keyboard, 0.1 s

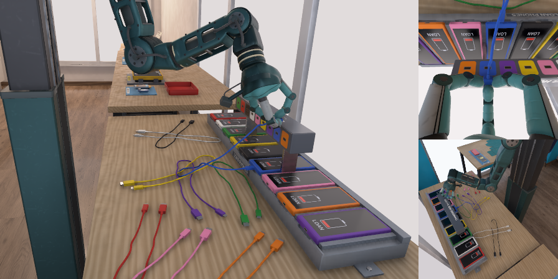R 182 231 741, 52 84 15, 20 -29 94, 7, tips 0 -17 137, 13 8 137, -3 2 129. Base. Camera 412, 2 36 93, 100 -4 0

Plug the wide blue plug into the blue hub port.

> a1 x7
